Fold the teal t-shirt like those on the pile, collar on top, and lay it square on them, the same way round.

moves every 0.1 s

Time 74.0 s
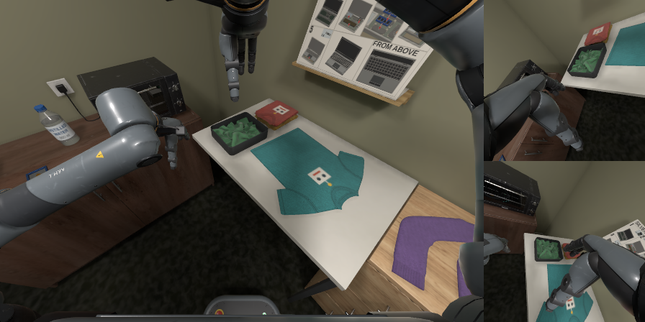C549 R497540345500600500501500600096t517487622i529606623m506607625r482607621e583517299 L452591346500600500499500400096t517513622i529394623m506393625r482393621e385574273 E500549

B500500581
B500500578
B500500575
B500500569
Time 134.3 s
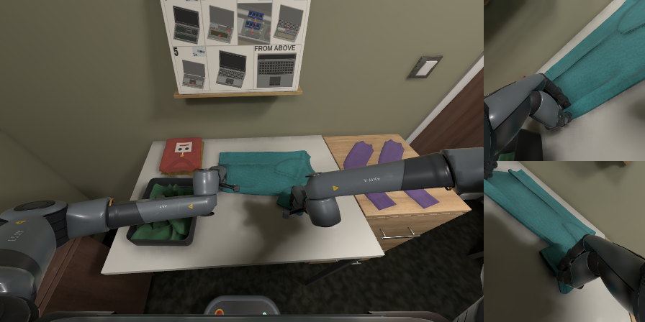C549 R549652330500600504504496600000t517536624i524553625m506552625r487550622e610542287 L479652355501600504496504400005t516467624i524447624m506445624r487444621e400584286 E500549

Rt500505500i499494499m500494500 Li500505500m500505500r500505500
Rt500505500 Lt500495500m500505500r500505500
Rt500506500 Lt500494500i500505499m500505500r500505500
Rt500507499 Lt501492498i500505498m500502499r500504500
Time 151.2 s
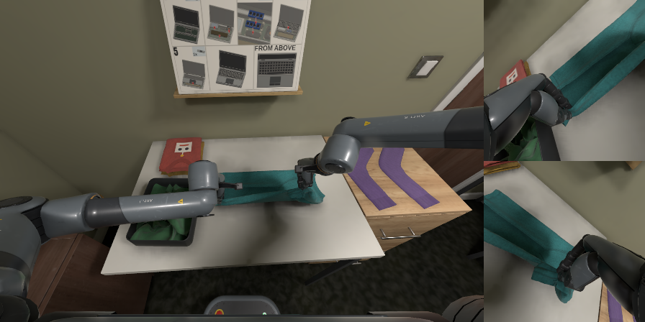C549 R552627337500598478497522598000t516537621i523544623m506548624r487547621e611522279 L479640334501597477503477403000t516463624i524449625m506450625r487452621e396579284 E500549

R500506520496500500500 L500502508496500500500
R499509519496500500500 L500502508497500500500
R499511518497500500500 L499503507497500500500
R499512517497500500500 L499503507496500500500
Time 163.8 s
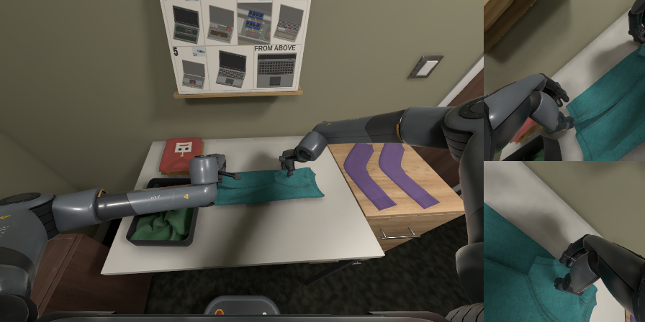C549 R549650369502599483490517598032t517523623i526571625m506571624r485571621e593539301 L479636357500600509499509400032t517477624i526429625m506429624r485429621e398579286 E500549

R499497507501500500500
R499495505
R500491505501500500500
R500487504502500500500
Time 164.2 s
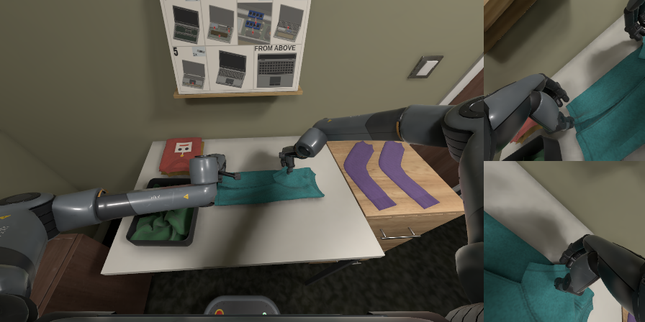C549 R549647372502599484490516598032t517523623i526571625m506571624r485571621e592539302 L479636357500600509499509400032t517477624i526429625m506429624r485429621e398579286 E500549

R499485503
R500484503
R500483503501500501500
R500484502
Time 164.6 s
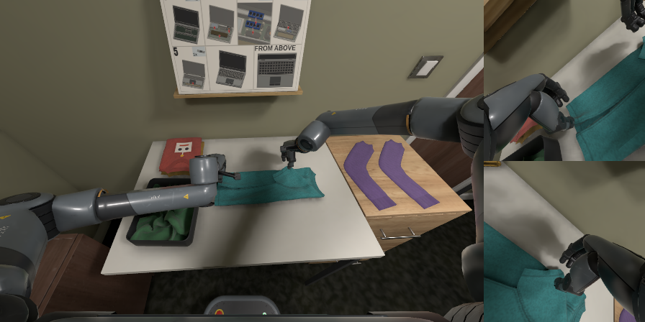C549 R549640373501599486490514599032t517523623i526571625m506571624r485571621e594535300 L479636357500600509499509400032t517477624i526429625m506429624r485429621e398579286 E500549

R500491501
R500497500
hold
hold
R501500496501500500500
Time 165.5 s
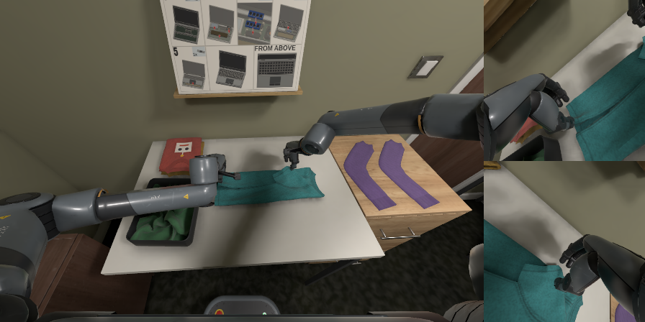C549 R551639370501599490491510599032t517523623i526571625m506571624r485571621e597531298 L479636357500600509499509400032t517477624i526429625m506429624r485429621e398579286 E500549

R507503487503502500500e504492495
R507504487504501500500e506495494
R507506486504501500500
R506506487504502500500
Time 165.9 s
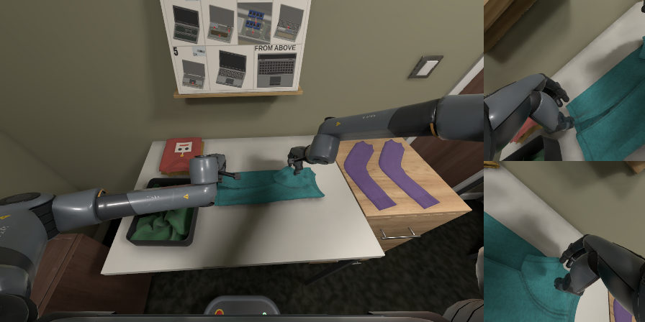C549 R554640364500600496493504600032t517523623i526571625m506571624r485571621e599529295 L479636357500600509499509400032t517477624i526429625m506429624r485429621e398579286 E500549

R505507489504502500500
R504508492503501500500
R503509494
R503511494501500500500
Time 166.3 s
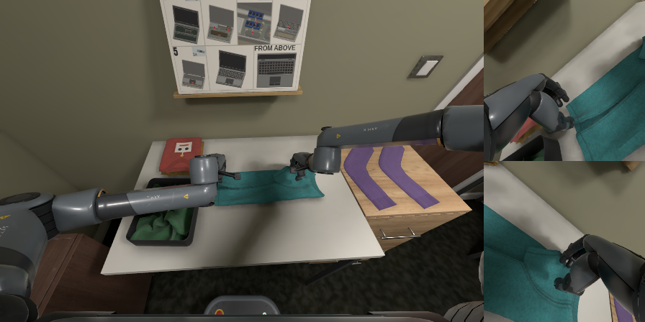C549 R556643361500600500495500600032t517523623i526571625m506571624r485571621e602532293 L479636357500600509499509400032t517477624i526429625m506429624r485429621e398579286 E500549

R502511495
R502512495
R501512497501500500500
R501511498
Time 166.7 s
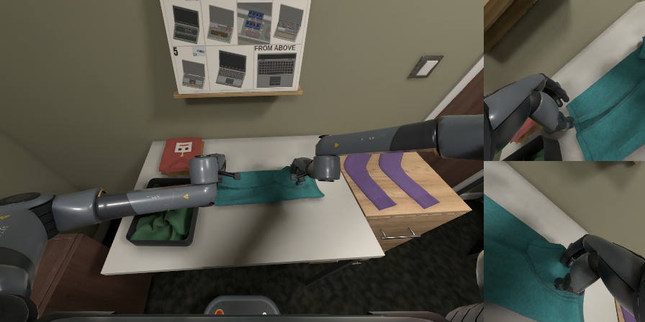C549 R556649358500600502495498600032t517523623i526571625m506571624r485571621e603536293 L479636357500600509499509400032t517477624i526429625m506429624r485429621e398579286 E500549

R500509499
R500505499
hold
hold
hold
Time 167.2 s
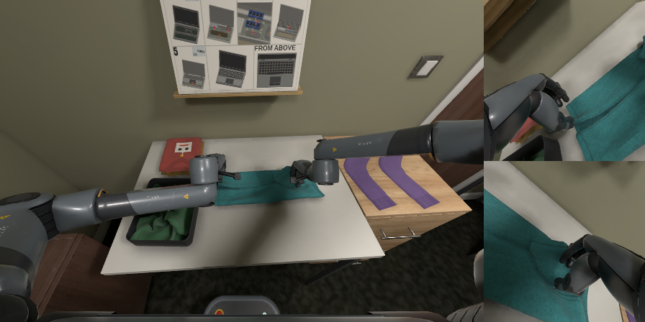C549 R557651358500600502495498600032t517523623i526571625m506571624r485571621e603538293 L479636357500600509499509400032t517477624i526429625m506429624r485429621e398579286 E500549

R501500498
R501500497
R500500496
R500500495
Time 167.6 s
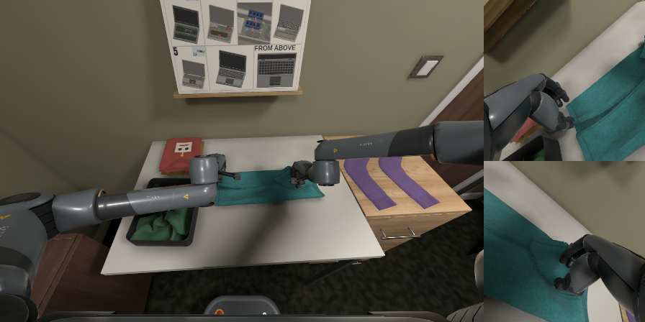C549 R557651357500600502495498600032t517523623i526571625m506571624r485571621e604538293 L479636357500600509499509400032t517477624i526429625m506429624r485429621e398579286 E500549

R500500493
R500500493
R501500494
R500500493
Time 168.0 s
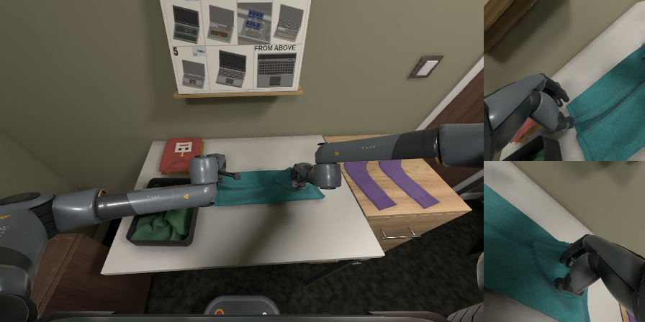C549 R557651355500600502495498600032t517523623i526571625m506571624r485571621e605538291 L479636357500600509499509400032t517477624i526429625m506429624r485429621e398579286 E500549

R500500493
R500500493
R501500494
R501501495
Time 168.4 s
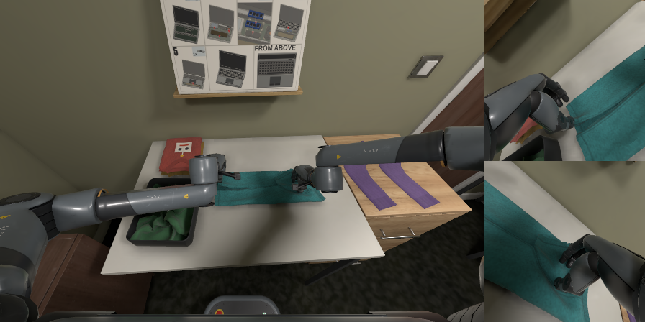C549 R557651351500600502495498600032t517523623i526571625m506571624r485571621e606538290 L479636357500600509499509400032t517477624i526429625m506429624r485429621e398579286 E500549

R500501495
R500500495
hold
hold
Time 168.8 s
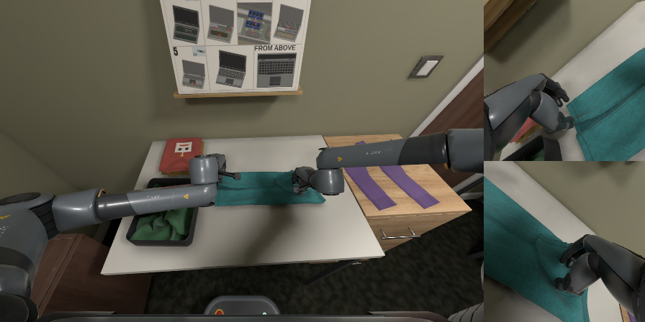C549 R557651350500600502495498600032t517523623i526571625m506571624r485571621e607538289 L479636357500600509499509400032t517477624i526429625m506429624r485429621e398579286 E500549

hold
R500500499t500500501
hold
R500499498
R500499497
R500499497t500499500
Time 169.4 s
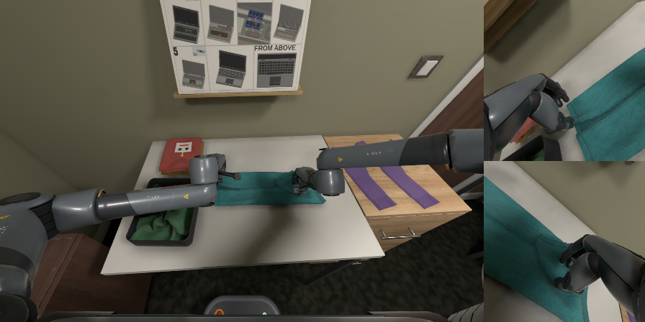C549 R557651349500600502495498600032t517523624i526571625m506571624r485571621e608537289 L479636357500600509499509400032t517477624i526429625m506429624r485429621e398579286 E500549

R500500497
R500500497
R500500497
R500500497
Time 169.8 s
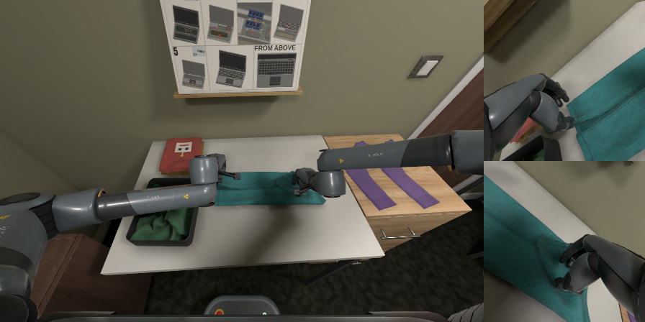C549 R557651348500600502495498600032t517522624i526571625m506571624r485571621e608537288 L479636357500600509499509400032t517477624i526429625m506429624r485429621e398579286 E500549

R500500496
R500500496
R500500497
R501500498
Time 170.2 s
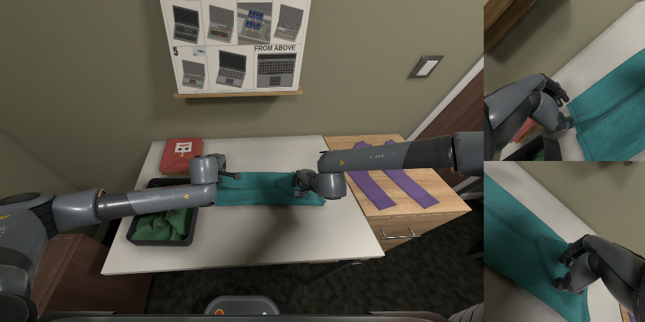C549 R557651346500600502495498600032t517522624i526571625m506571624r485571621e609538287 L479636357500600509499509400032t517477624i526429625m506429624r485429621e398579286 E500549

R501500498
R501498498
R500495498
R500492498e501492498
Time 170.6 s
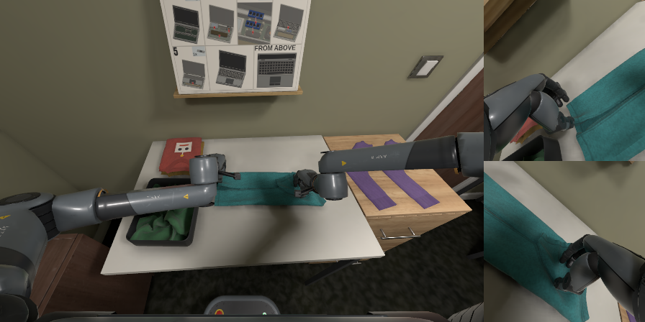C549 R557650345500600502495498600032t517522624i526571625m506571624r485571621e609537286 L479636357500600509499509400032t517477624i526429625m506429624r485429621e398579286 E500549

R501489499e500490498
R501487499
R500486499
R500486498
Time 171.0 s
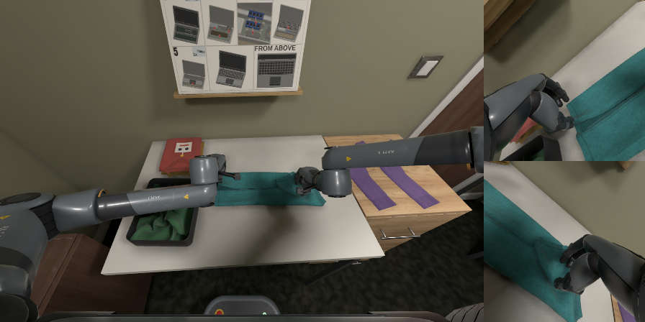C549 R558646345500600502495498600032t517522624i526571625m506571624r485571621e610533285 L479636357500600509499509400032t517477624i526429625m506429624r485429621e398579286 E500549

R499487497499500500500
R498486498
R496485497
R495484497499500500500
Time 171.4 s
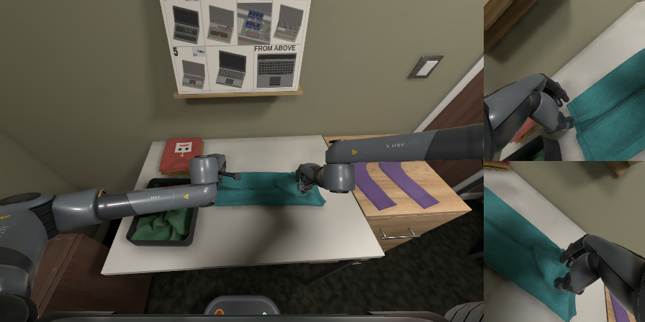C549 R557639344500600502495498600032t517522624i526571625m506571624r485571621e611529282 L479636357500600509499509400032t517477624i526429625m506429624r485429621e398579286 E500549

R495484496
R494484496
R494485497
R496491498
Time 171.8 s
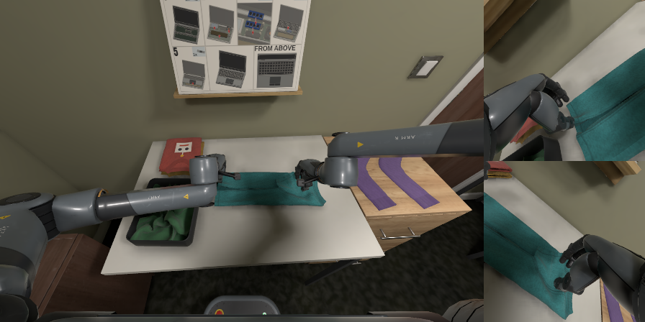C549 R554632342500600501495499600032t517522624i526571625m506571624r485571621e612526280 L479636357500600509499509400032t517477624i526429625m506429624r485429621e398579286 E500549

hold
hold
hold
L499500500
R499500499 L498500499 B501500498
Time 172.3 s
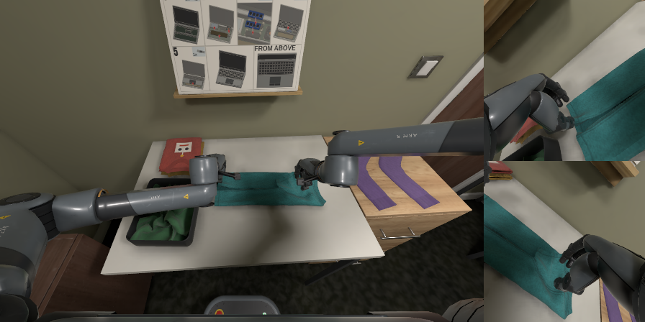C549 R554631342500600501495499600032t517522624i526571625m506571624r485571621e612525279 L479636357500600509499509400032t517477624i526429625m506429624r485429621e398579286 E500549

R497500499 L498500498 B501500495
R497500499 L497500497500499500500 B502500492
R497500499499499500500 L496500497 B503500489
R495499499500498500500 L495500496500499500500 B504500487
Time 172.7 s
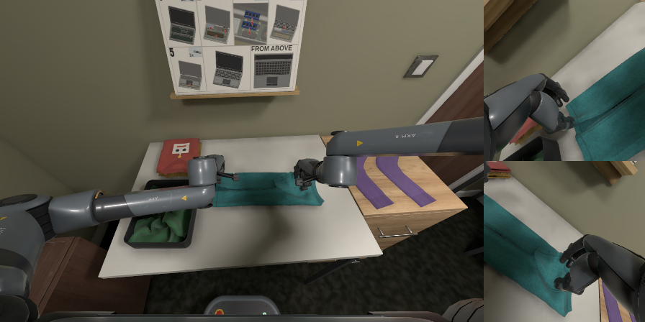C549 R553631342500600500495500600032t517522624i526571625m506571624r485571621e612525280 L477636356500600509500509400032t517477624i526429625m506429624r485429621e397579285 E500549

R493500500500498500500 L492500495500498500500 B504500485
R490500499500498500500 L489500493500497500500 B504500483
R488500499500497500500 L487500492500497500500 B504500481
R486500499500497500500 L485500492500497500500 B505500480
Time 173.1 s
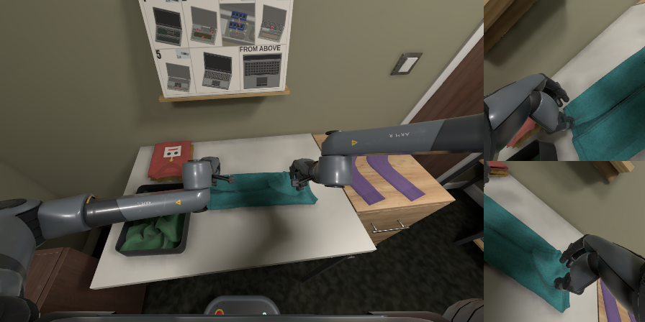C549 R549631342500600501492499600032t517522624i526571625m506571624r485571621e611526281 L474636353500600509503509400032t517477624i526429625m506429624r485429621e394578283 E500549

R485500500500497500500 L484500491500497500500 B506500479
R483500501500496500500 L482500490500496500500 B506500478
R482500501500496500500e490498511 L482501490499496500500e488492489 B506500478
R482500499500496500500 L481500489499496500500e488491489 B506500477
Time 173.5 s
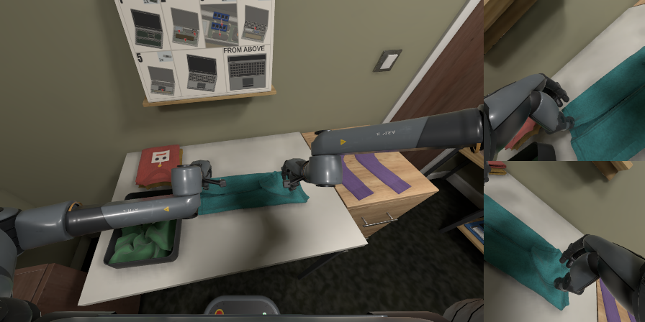C549 R541631342500600500486500599032t517522624i526571625m506571624r485571621e606526286 L465636349500600509509509401032t517477624i526429625m506429624r485429621e388576277 E500549

R481499499500496500500 L480500488500496500500e488492487 B506500477
R481499499500496500500 L480500487500495500500e488492486 B506500476
R481500499500495500500 L481499487500495500500 B507500477
R481500500500495500500 L481500488500496500500 B507500477
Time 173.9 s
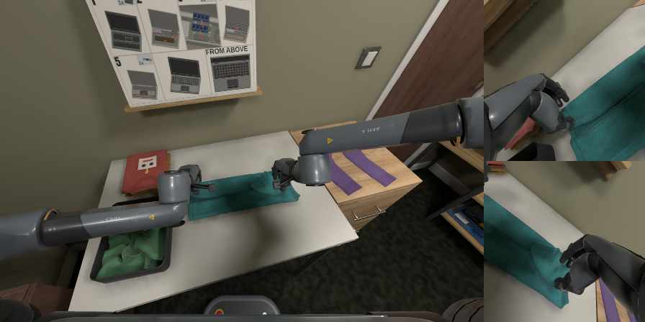C549 R533631342500600500479500598032t517522624i526571625m506571624r485571621e602526291 L457635344499600509516509402032t517477624i526429625m506429624r485429621e383572271 E500549

R481500500500496500500 L481501488500496500500 B506500479
R481500499500496500500 L481500487500495500500 B505500480
R482500497500496501500 L482500487500496500500 B505500482
R483499497500496501500 L484500488499496500500 B505500483
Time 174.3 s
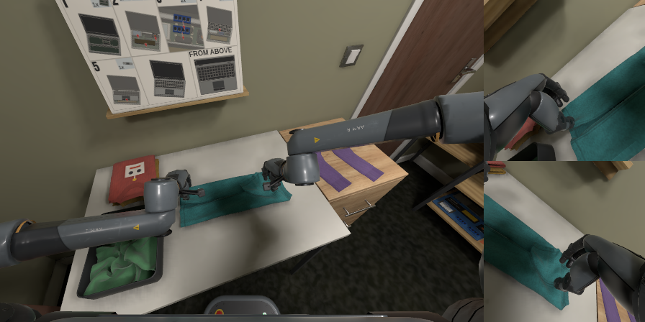C549 R526631341500600500473500596032t517522624i526571625m506571624r485571621e598526295 L449636339499600509521509403032t517477624i526429625m506429624r485429621e379568265 E500549

R484499499500496500500 L485500489499496501500 B504500485
R486500500500497500500 L487500491500497501500 B503500486
R487500499500497500500 L488500492500497500500 B503500489
R489500499500497500500 L490500492500497500500 B503500491
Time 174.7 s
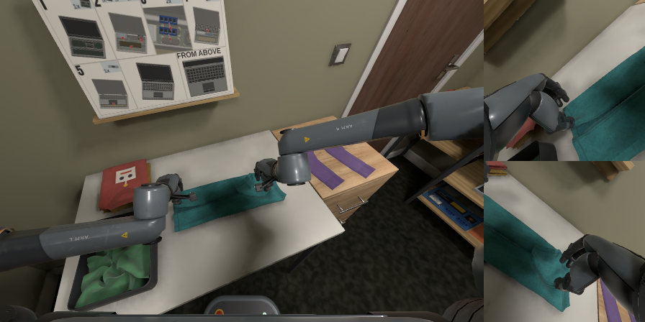C549 R519631341500600500468500595032t517522624i526571625m506571624r485571621e594527298 L442636334498600509527509404032t517477624i526429625m506429624r485429621e376564259 E500549

R490500499 L491500493500498500500 B502500494
R492500500500498500500 L493500495500498500500 B501500496
R494500500 L494500496
R496499500501499500500 L496499497500499500500
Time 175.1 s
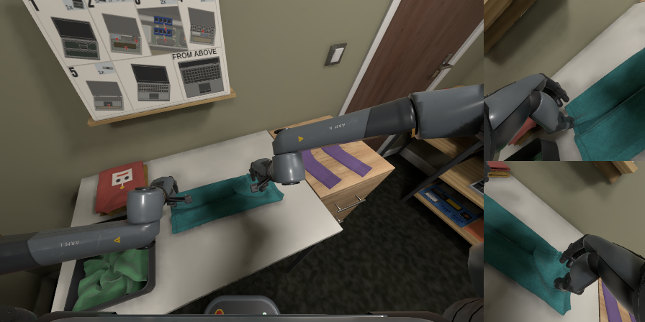C549 R515631341500600500465500594032t517522624i526571625m506571624r485571621e592527300 L439636332497600509530509405032t517477624i526429625m506429624r485429621e375562257 E500549

R497499500 L497499498
R498500500500499500500 L498500499
hold
hold
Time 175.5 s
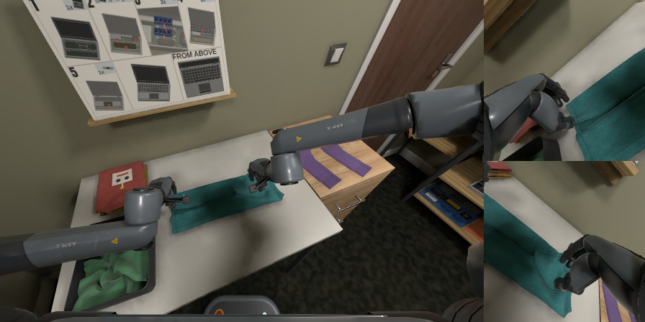C549 R514631341500600500464500593032t517522624i526571625m506571624r485571621e591528300 L438636331498600509530509405032t517477624i526429625m506429624r485429621e374561256 E500549

hold
Re493494502
Re484482504
R499500500e477475505
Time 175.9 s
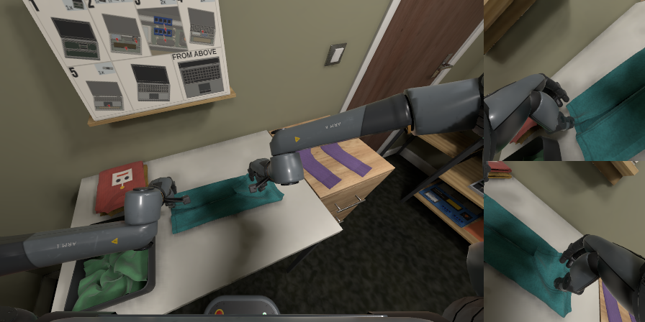C549 R514631341500600500464499593032t517522624i526571625m506571624r485571621e588524301 L438636331497600509530509405032t517477624i526429625m506429624r485429621e374561256 E500549

Re474475504
Re472475503
R500499500e471476501
Ri500501500m500501500r500501500e470478500 Lt500502500i500499500m500498500r500498500
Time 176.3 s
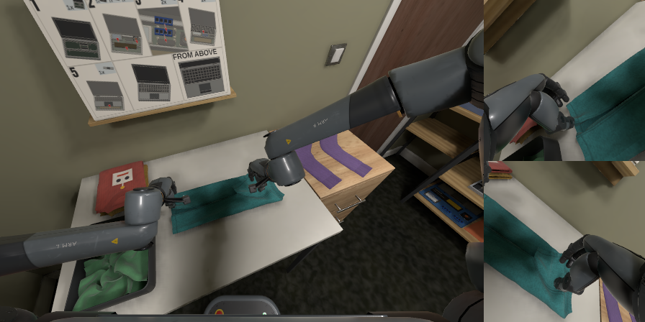C549 R514631341500600500464500593032t517522624i526571625m506571624r485571621e577514302 L438636331498600509530509405032t517477624i526429625m506429624r485429621e375561256 E500549

R498499498500498500500t500498499i500503500m500503500r500502500e478486500 L501499501500502500500i500498500m500497500r500497500
R493499496500496500500e488494501 L500499502500504500500t500502500
R490500494500495500500t500498500 L499500502500506500500
R488500494501494500500 L499499502500507500500
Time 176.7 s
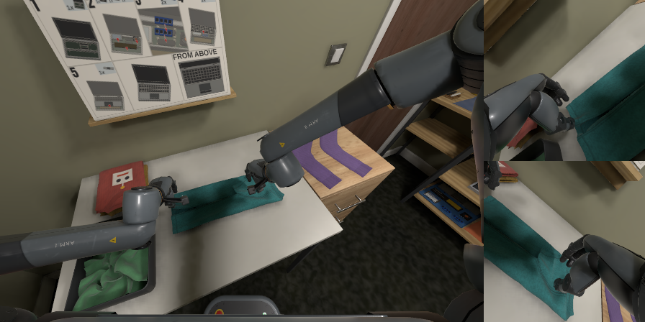C549 R512631339499600500459500591037t517520623i526574625m506573624r485573621e570510303 L438636332498600509525509404037t517479624i526427625m506427624r485426621e374560256 E500549

R486500493501494500500 L499499503500507500500
R485500492500493500500 L499499503500508500500
R484501491500492500500 L499499503500509500500
R483500491500491500500 L497499504500509500500
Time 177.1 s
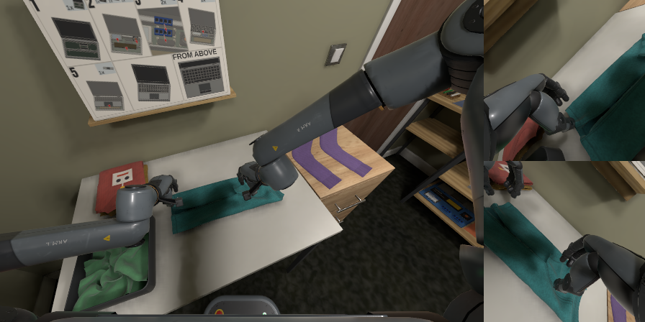C549 R505631336499600501450499587038t517520624i526574625m506574624r485573621e567510304 L438635333499600509513509401037t517480624i526427625m506426624r485426621e373556255 E500549

R482500490500491500500 L498499504499510500500
R482500491500491500500 L499499504499511500500
R481500491500490501500 L498499504500511500500
R480500490500489501500 L498499504500512500500
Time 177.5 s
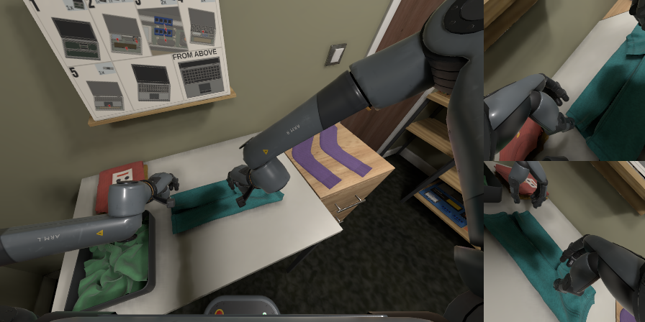C549 R498631333499600501440499580038t517520624i526574625m506574624r485573621e563510305 L437635335500600508499508400037t517480624i526427625m506426624r485426621e373552254 E500549

R480500489500489500500 L498499504500512500500
R480500490501489500500 L499499504500512499500
R480500490500489501500 L498499504500513499500
R480500490500488501500 L498499504500513500500
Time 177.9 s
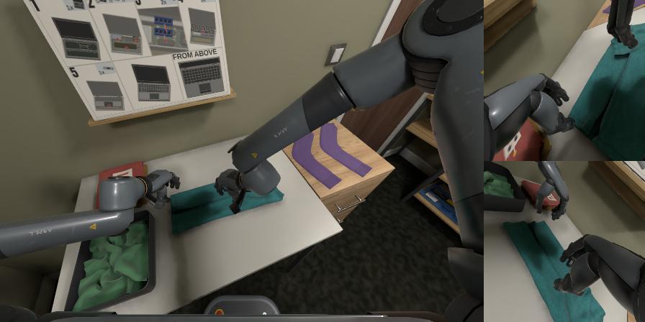C549 R488631328498600501426498567038t517520624i526574625m506574624r485573621e557511305 L436635337501600507478507403037t517480624i526427625m506426624r485426621e373548253 E500549

R480500490500488500500 L499499504500513500500
R480501491500488500500 L499500504499514500500
R480501491500488501500 L499500504499514500500
R480500491501487501500 L499500504500514500500
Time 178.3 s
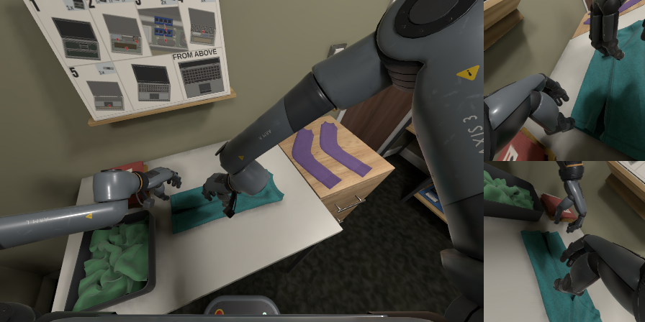C549 R479631324498600501415498552038t517520624i526574625m506574624r485573621e550511305 L436635339503600506458506409037t517480624i526427625m506426624r485426621e373546254 E500549

R481500492501488500500 L499500504500514500500
R482500492500487500500 L499499503500514500500
R482501493500487501500 L498499503500514501500
R483501494500488501500 L498500503500514501500
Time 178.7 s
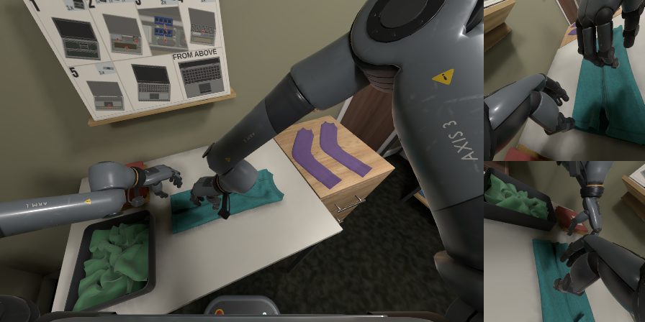C549 R471632321497600501406497534038t517520624i526574625m506574624r485573621e542510305 L435635340503600505440506420037t517480624i526427625m506426624r485426621e374542257 E500549

R484501494500488500500 L499500503499514500500
R484500495500488500500 L499500503499513500500
R484501495500490500500 L499500503500511501500
R484503495500491501500 L499502502500509501500
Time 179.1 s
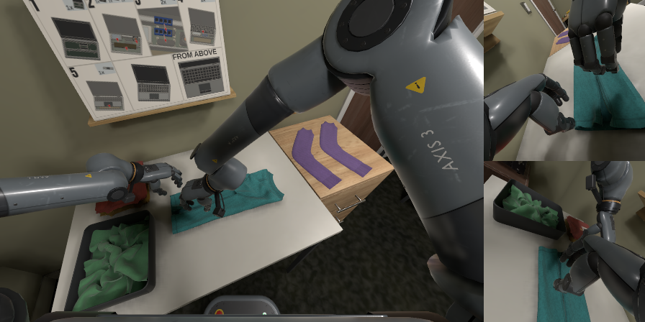C549 R464632318497600500402497518038t517520624i526574625m506574624r485573621e534511303 L435635341504600504426505433037t517480624i526427625m506426624r485426621e376537262 E500549

R485504495500492501500 L500503501500509501500
R486505496500492500500 L500504501500508501500
R487506497500492500500 L500505502499508501500
R488507496500492500500 L500505502499508500500
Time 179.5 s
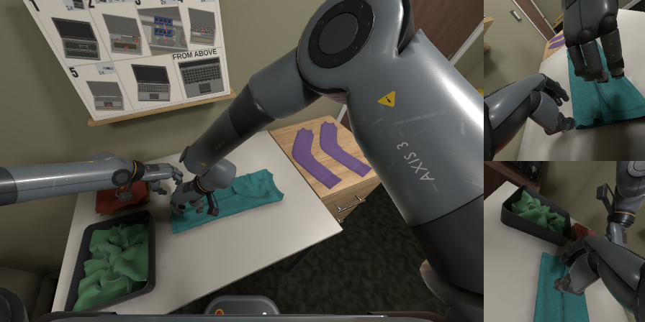C549 R458634316497600500400497505038t517520624i526574625m506574624r485573621e528514302 L435636342503600503418504443037t517480624i526427625m506426624r485426621e377538266 E500549

R488507496501492500500 L501505502500508500500e503503509
R489507497501493500500 L501506501500507501500
R490508497500493500500 L501507501500507501500
R491508497500493500500 L501507501500507500500
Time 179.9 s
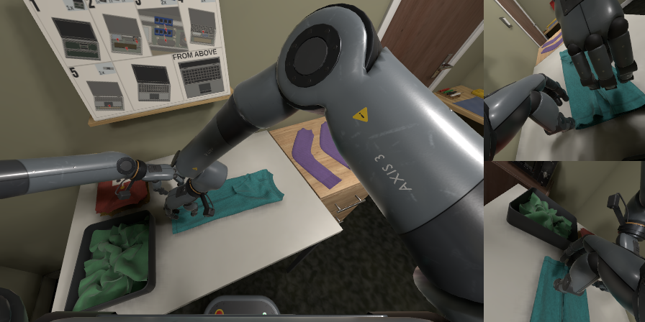C549 R453637315497600500400497495038t517520624i526574625m506574624r485573621e523518302 L435639342503600502413504451037t517480624i526427625m506426624r485426621e378540269 E500549

R492508497500494501500 L501507501500506500500
R492507498500494501500 L500506501500506500500
R493507498500495500500 L501505501500506500500
R494507498500495500500e497510501 L501505500499505500500
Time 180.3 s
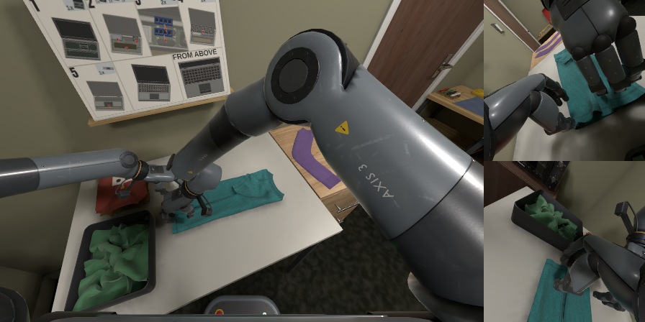C549 R449641314497600499401497485038t517520624i526574625m506574624r485573621e520522302 L436642343504600502408504461037t517480624i526427625m506426624r485426621e378543271 E500549

R494506498500495500500e501510503 L501505500500505500500
R495505499500496500500 L501505500500505501500
R496505499500496500500 L501504501500504501500
R497505499500496500500 L501504501500503500500
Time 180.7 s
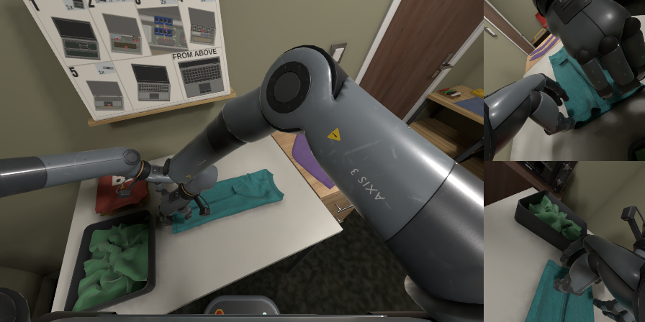C549 R447644313497600499403497478038t517520624i526574625m506574624r485573621e520526302 L436644343503600501405503468037t517480624i526427625m506426624r485426621e379545273 E500549

R498503500
hold
hold
R500499499
